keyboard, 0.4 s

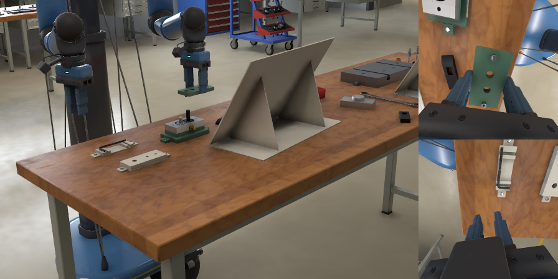R -370 438 1487, 0 100 0, 83 0 -55, 24. L -55 468 1797, 0 100 0, -68 0 74, 56. Base. Camera 571, -1 34 94, 100 3 0

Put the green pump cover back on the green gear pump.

L> a15 r8 s77 x10
